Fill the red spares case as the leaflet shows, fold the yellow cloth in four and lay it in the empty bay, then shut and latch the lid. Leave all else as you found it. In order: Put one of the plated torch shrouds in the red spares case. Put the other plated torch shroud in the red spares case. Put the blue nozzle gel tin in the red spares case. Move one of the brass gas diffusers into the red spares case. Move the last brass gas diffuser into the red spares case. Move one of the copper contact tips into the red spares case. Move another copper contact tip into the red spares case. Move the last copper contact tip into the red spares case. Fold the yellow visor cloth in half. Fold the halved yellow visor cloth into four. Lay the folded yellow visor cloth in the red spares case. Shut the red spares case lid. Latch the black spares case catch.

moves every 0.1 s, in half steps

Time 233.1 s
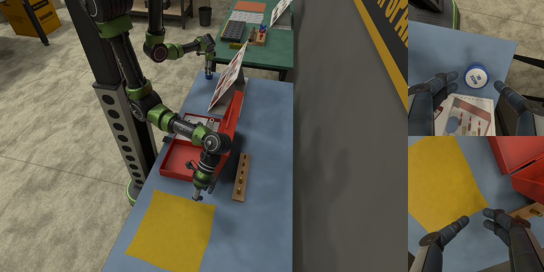C547 R499701364500600500561499579024t500479645i512520647m488520647e442649431 L508720607500600499517501599064t500541645i512460647m488460646e437650540

L498530502
L497542504
L498540502
L498528502
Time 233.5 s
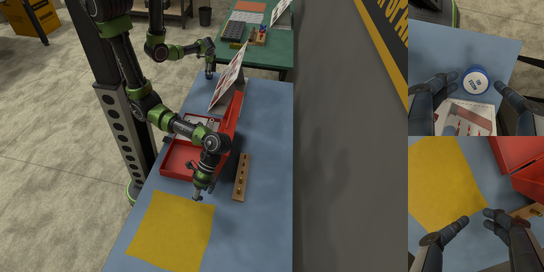C547 R499701364500600500561499579024t500479645i512520647m488520647e442649431 L508726608500600499517501599064t500541645i512460647m488460646e438650540

hold
hold
Lt500496500i500504500m500504500
Lt500495500i500505500m500505500
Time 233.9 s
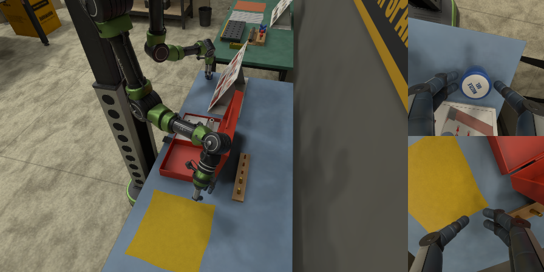C547 R499701364500600500561499579024t500479645i512520647m488520647e442649431 L508728608500600499517501599061t500540645i512461647m488462646e438650541

Li500505500
Lt500495500i500505500m500505500
Lt500495500i500505500m500505500
Lt500495500i500505500m500505500
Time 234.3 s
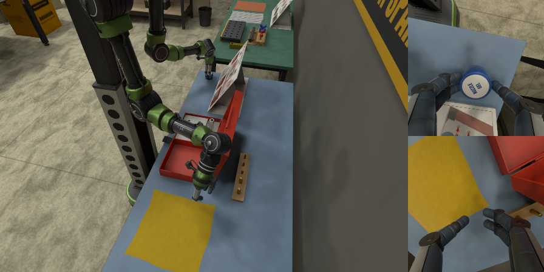C547 R499701364500600500561499579024t500479645i512520647m488520647e442649431 L508728608500600499517501599050t500534645i512467647m488467646e438650541

Lt500495500i500505500m500505500
Lt500500501i500501500m500500501
Lt500494499i500505499m500504499
Lt500487497i500509498m500509498
L500498502t500482495i500513497m500513497
L500490502
L500478500i500514497m500514497
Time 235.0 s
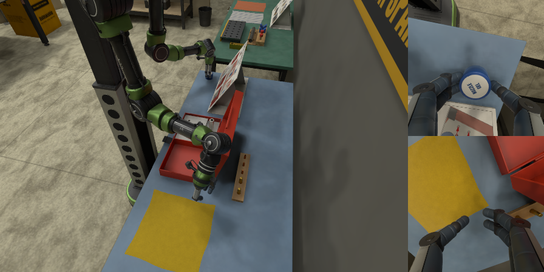C547 R499701364500600500561499579024t500479645i512520647m488520647e442649431 L508727608500600499517501599046t500531645i512469647m488468646e438650541

L500468490499504504500
L503462474501510506500
L505454444500520508500
L509450416500530510500
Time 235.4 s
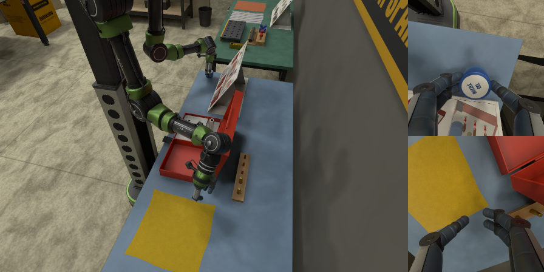C547 R499701364500600500561500579024t500479645i512520647m488520647e442649431 L509722604497600500521501598046t500531645i512469647m488468646e436649540

L508450391500536510500
L507454377498542510500
L500460371496544507500
L496466372495546505500
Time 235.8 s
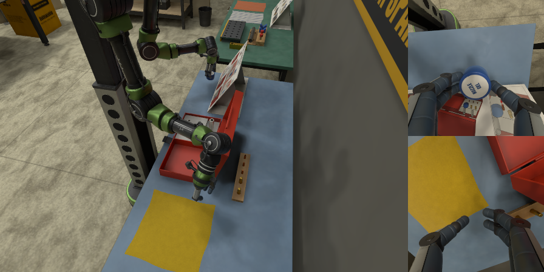C547 R499701363500600500561500579024t500479645i512520647m488520647e442649431 L510714584491600501543503590045t500531645i512469647m488468646e425647542

L489472375495546505500
L484476380493548503500
L479480385492548500500
L476482389492548498500
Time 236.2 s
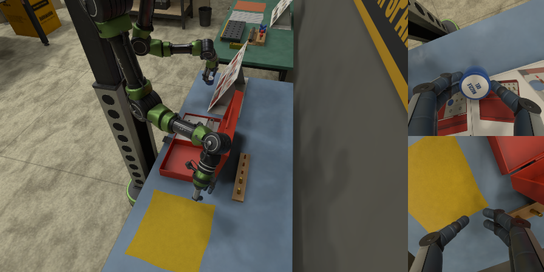C547 R499701364500600500561500579024t500479645i512520647m488520647e442649431 L508709564490599502566505575045t500531645i512469647m488468646e416645551

L474486390492548498500
L472488390492548498500
L471490392490548498500
L469490392490548498500
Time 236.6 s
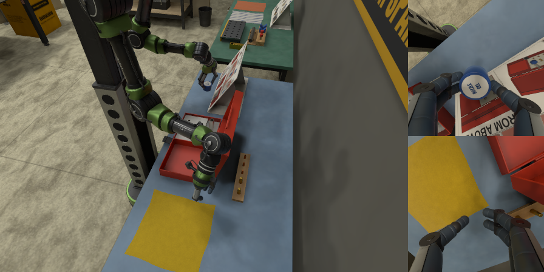C547 R499701363500600500561499579024t500479645i512520647m488520647e442649431 L504707545491600501584507554045t500531645i512469647m488468646e413642564

L469492392490548498500
L470494390491546496500
L470496388491546496500
L471498386493548496500
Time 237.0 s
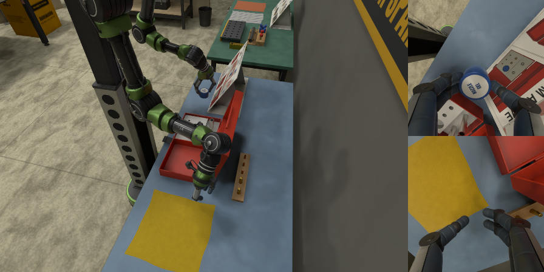C547 R499701364500600500561499579024t500479645i512520647m488520647e442649431 L499706527493600499595507529045t500531645i512469647m488468646e419642576

L471498382492548498500
L472498380492548498500
L470500377492548498500
L471502373493548496500
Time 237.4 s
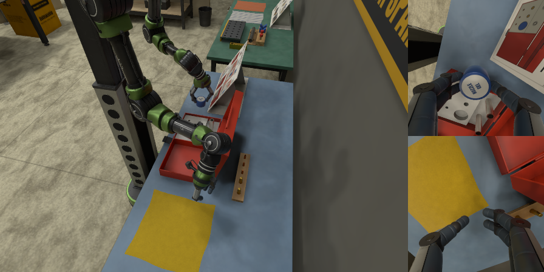C547 R499701364500600500561500579024t500479645i512520647m488520647e442649431 L495706507494600498600506501045t500531645i512469647m488468646e432645579

L472502370495548497500
L472504368496548497500
L473506366498548498500
L473510364499546496500
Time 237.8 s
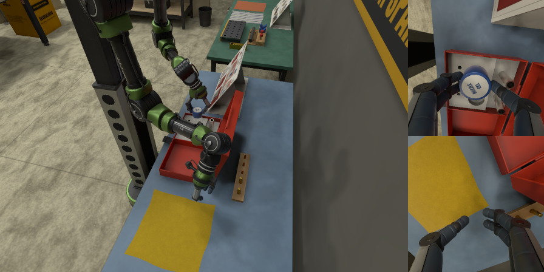C547 R499701364500600500561500579024t500479645i512520647m488520647e442649431 L490707485496600498596504474045t500531645i512469647m488468646e443649571

L476522370501544496500
L479530383503540495500
L486532411503532496500
L490528439501522496500
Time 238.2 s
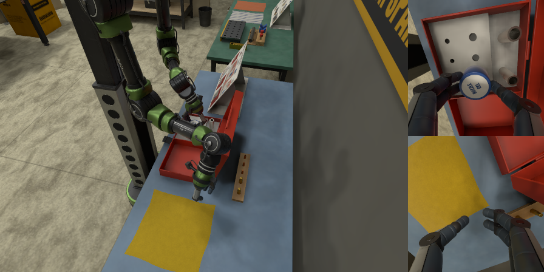C547 R499701363500600500561499579024t500479645i512520647m488520647e442649431 L487711465498600501587502452045t500531645i512469647m488468646e450651556

L494518468498512498500
hold
L498500498498502500500
hold
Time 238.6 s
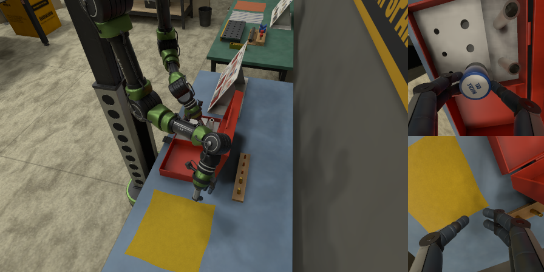C547 R499701363500600500561499579024t500479645i512520647m488520647e442649431 L486714460499600501585501447045t500531645i512469647m488468646e450651553

hold
hold
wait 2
L497498505
hold
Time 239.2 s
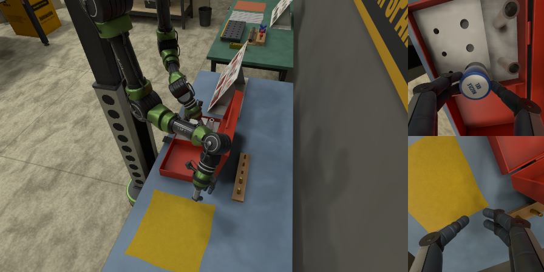C547 R499701363500600501561499579024t500479645i512520647m488520647e442649431 L486714460499600500585501447045t500531645i512469647m488468646e450651553

hold
hold
L500498502
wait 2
L500510502
L502522500
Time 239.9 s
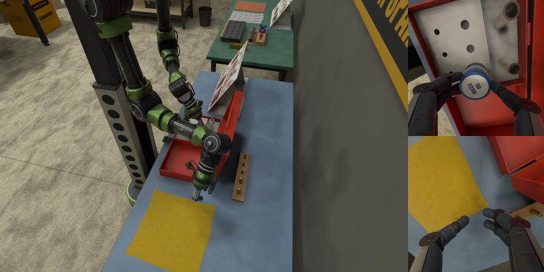C547 R499701363500600501561499579024t500479645i512520647m488520647e442649431 L486714461499600500585501447045t500531645i512469647m488468646e450651554

L502530502
L502526500
L500522502
L498518502
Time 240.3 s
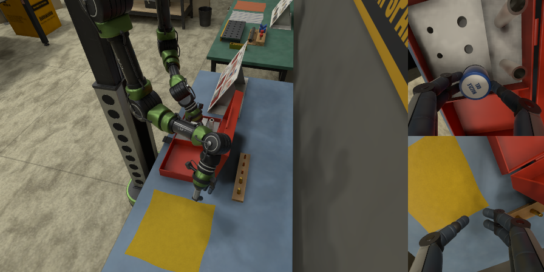C547 R499701363500600501561499579024t500479645i512520647m488520647e442649431 L487719461499600501585501447045t500531645i512469647m488468646e451651553

hold
hold
hold
hold
L499508504
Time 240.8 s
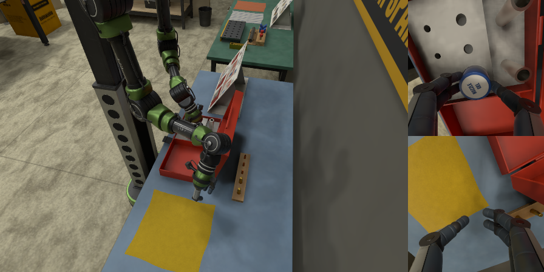C547 R499701363500600501561499579024t500479645i512520647m488520647e442649431 L487720460499600500585501447045t500531645i512469647m488468646e451651553

L499516504t500488498i500511498m500511498
Lt500496499i500504499m500504499
Lt500501500i500499500m500499500
Lt500502500i500498500m500498500
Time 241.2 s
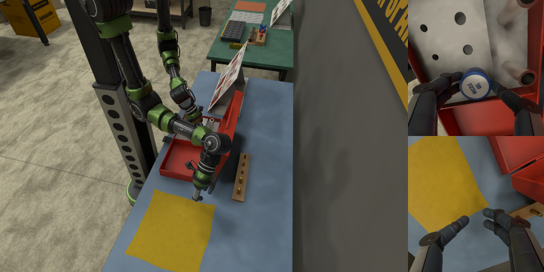C547 R499701363500600501561499579024t500479645i512520647m488520647e442649431 L487722461499600500585501447048t500533645i512468647m488467646e451651552

L498500502t500503500i500497500m500497500
Lt500504500i500496500m500496500
Lt500505500i500494500m500495500
Li500496500
Lm500498500
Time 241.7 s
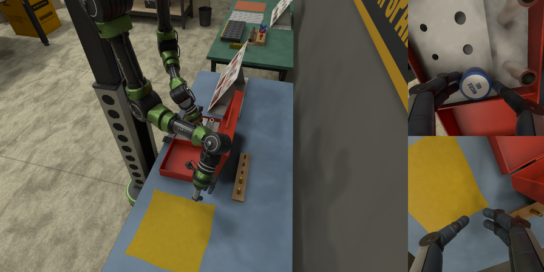C547 R499701363500600501561499579024t500479645i512520647m488520647e442649431 L487722461499600500585501447059t500539645i512462647m488462646e451651552

hold
L500496502t500502500i500498500m500498500
L500484502
L499470504i500498500
L496458511498496502500
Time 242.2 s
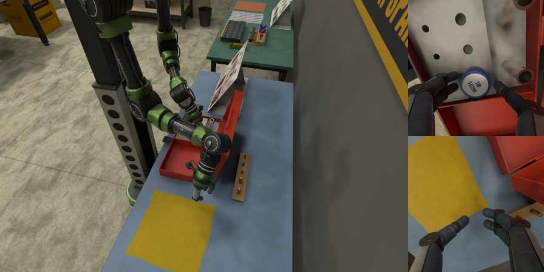C547 R499701363500600501561499579024t500479645i512520647m488520647e442649431 L487720461499600500585501447062t500540645i512461647m488461646e451651553

L494450527498488502500m500499500
L496448558498480502500
R500498502 L499448592497472504500t500496500i500504500m500504500
R512500500500506500500 L508458620497466504500t500489500i500512500m500512500
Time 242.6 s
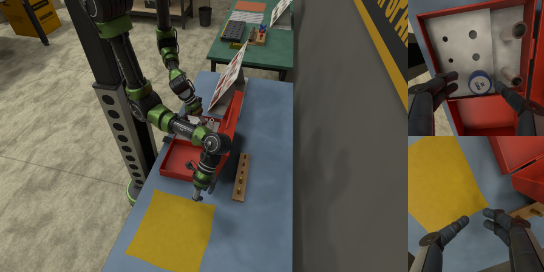C547 R499701363500600501561499579024t500479645i512520647m488520647e442649431 L486712468498600499589501455062t500540645i512461647m488461646e448651560

R529504498500512500500 L515470636497462504500t500495500i500503500m500503500
R555510491500522500500 L522480641499460504500i500502500m500502500
R577516485500530500500 L523486644499460504500t500496500i500505500m500505500
R596520481500538500500 L524488642502458502500t500494499i500506499m500506499
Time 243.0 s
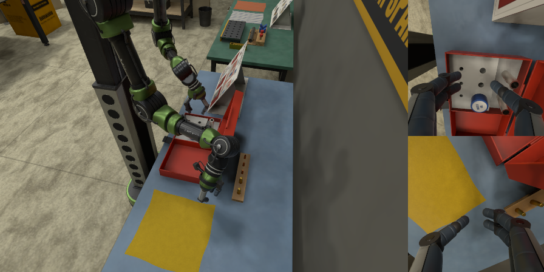C547 R506703362500600501569499572024t500479645i512520647m488520647e450647426 L490708491496600496597503476050t500534645i512467647m488466647e440647576

R604522481500542498500 L522488641504456503500t500498500i500503500m500503500
R607520485502544498500 L524490640506454501500t500498500i500502500m500502500
R606518493502544498500 L525494638506452501500t500492499i500507499m500506499
R596516512502542498500 L530500633506450499500t500498500i500502500m500502500
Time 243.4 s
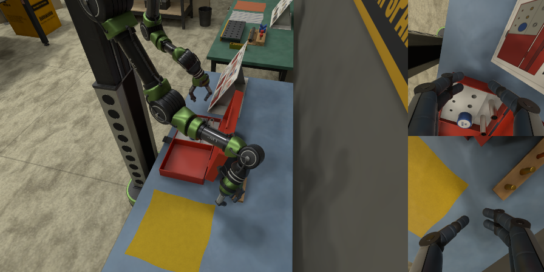C547 R525707359501600501585499553024t500479645i512520647m488520647e468638415 L494706515495600497600505503040t500529645i512472646m488471646e425641583

R579514531500540498500 L532502629507450497500t500493499i500506499m500506499
R556518556500538498500 L535504628507450497500t500503501i500498501m500498501
R535522577499538496500 L533504627507452495500t500503501
R512530590499538496500 L532504623505454495500
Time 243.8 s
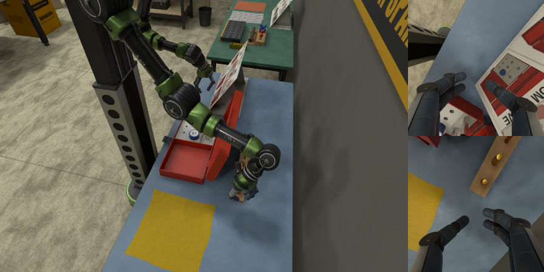C547 R536710366502600501595498532024t500479645i512520647m488520647e480630413 L500707536496600498595504531036t500527645i512474647m488473646e410639573

R495536593501536496500 L527502616505456495500i500498500
R490532580501528496500 L521502594505464495500
R490524559502520498500 L516500569503474495500
R493512533500512498500 L510500541503486496500
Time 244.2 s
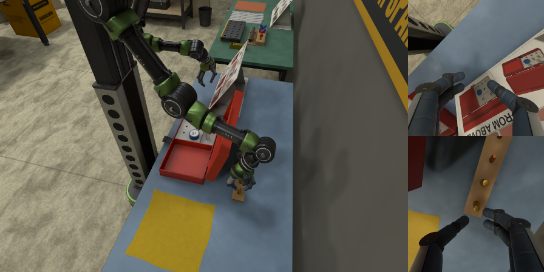C547 R536716380504600500599496515024t500479645i512520647m488520647e477634419 L504707553499600499586501552039t500529645i512472647m488472647e405639558

L504500519
hold
hold
hold
hold
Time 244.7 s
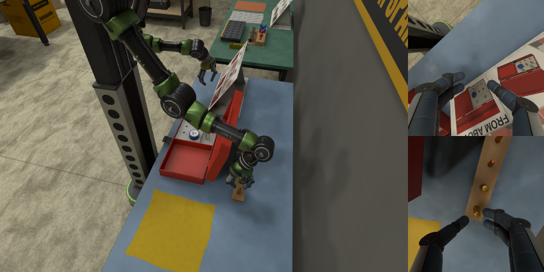C547 R536716382505600500599495512024t500479645i512520647m488520647e476635420 L505707555500600500584500554039t500529645i512472647m488472647e405639556

R498510502
R500522502
R500538502
R502544500
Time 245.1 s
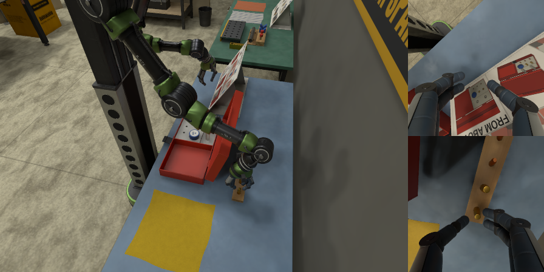C547 R536720382504600500599496512024t500479645i512520647m488520647e477633419 L505707555500600500584500554039t500529645i512472647m488472647e405639556

R500542500
R500534500
R498520502
hold
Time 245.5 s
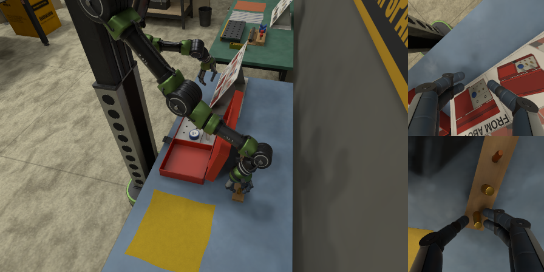C547 R536726382504600500599496512024t500479645i512520647m488520647e482630417 L505707555500600500584500554039t500529645i512472647m488472647e405639556

hold
Rt500503500i500496500m500496500
Rt500504500i500495500m500495500
Rt500504500i500495500m500495500
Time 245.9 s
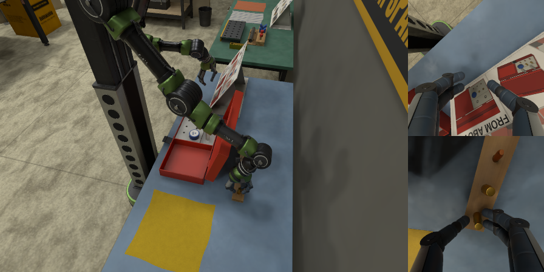C547 R536727382505600500599495512019t500481645i512518647m488518647e482630417 L505707555500600500584500554039t500529645i512472647m488472647e405639556

Rt500504500i500495500m500495500
Rt500504500i500495500m500495500
Rt500504500i500495500m500495500
Rt500504500i500495500m500495500
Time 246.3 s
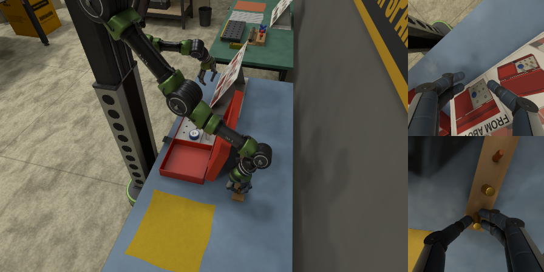C547 R536727382505600500599495512010t500485645i512512647m488513647e482630417 L505707555500600500584500554039t500529645i512472647m488472647e405639556

Rt500499500i500495500m500499500
Rt500499500i500495500
Ri500497500
Rt500505499i500499499m500495499
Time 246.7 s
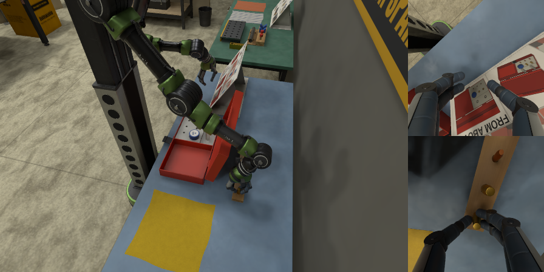C547 R536727382505600500599495512009t500485646i512508647m488512647e482630417 L505707555500600500584500554039t500529645i512472647m488472647e405639556

Rt500507498i500499498m500494498
R498496500
R498484500i500497499
R498466500502498500500
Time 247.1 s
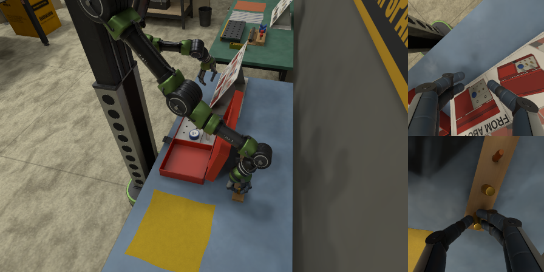C547 R536726382504600500599496512006t500487645i512509646m488512647e481630417 L505707555500600500584500554039t500529645i512472647m488472647e405639556

R500454492502494502500
R501448476503488505500i500497499
R499448445505480505500
R495446415507472506500
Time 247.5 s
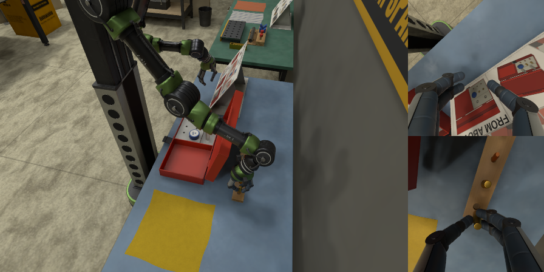C547 R536718378503600502598497518006t500487645i512509647m488512647e480631416 L505707555500600500584500554039t500529645i512472647m488472647e405639556

R478450401507464504500
R454452405506460501500
R423458429504456499500m500494498
R394462460501454496500t500505498
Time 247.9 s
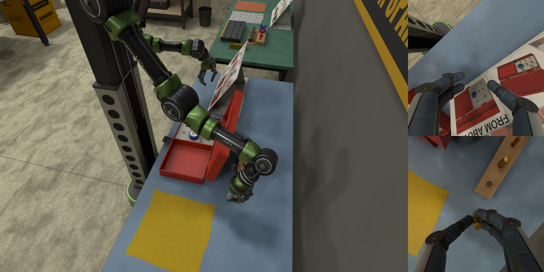C547 R530711362500600507592497539006t500487645i512508647m488512647e476631411 L505707555500600500584500554039t500529645i512472647m488472647e405639556

R373468494497452495500t500506497i500496498m500493497
R363470519493454494500
R361474541491454496500t500506498
R366476556493454496500
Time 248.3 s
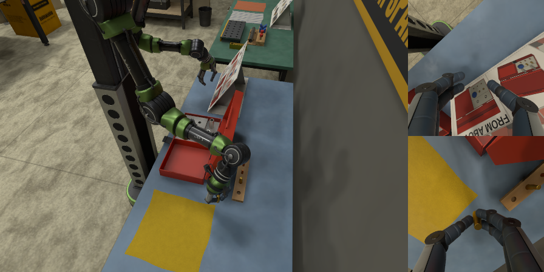C547 R509705363502600505578495562005t500487645i512508646m488511647e453646423 L505707555500600500584500554039t500529645i512472647m488472647e405639556

R375480572493454496500
R388482587494454499500
R410486608496454499500
R438490624498452502500
